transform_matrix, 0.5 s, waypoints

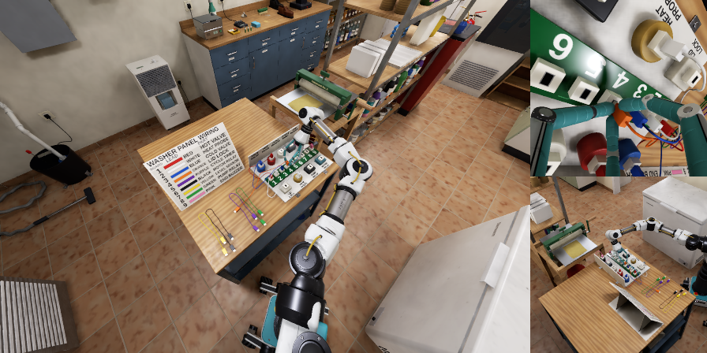R 262 -742 63, 25 47 -85, 35 77 53, 11, tips 0 -12 200, 12 0 197, -11 -3 197. Base. Head -71 56. Camera 179 -80 901, 18 -53 -83, -95 -32 0
matrix: -0.901 0.350 0.254 0.262 0.432 0.770 0.469 -0.742 -0.032 0.533 -0.846 0.063; gripper: 0.011; thumb: 0.000 -0.012 0.200; index: 0.012 0.000 0.197; middle: -0.011 -0.003 0.197
base: 0.000 0.000 0.000
head: -1.246 0.975

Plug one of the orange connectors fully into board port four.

matrix: -0.901 0.350 0.255 0.262 0.432 0.770 0.469 -0.743 -0.032 0.533 -0.846 0.059; gripper: 0.014; thumb: 0.000 -0.011 0.200; index: -0.012 -0.005 0.188; middle: 0.014 -0.006 0.188
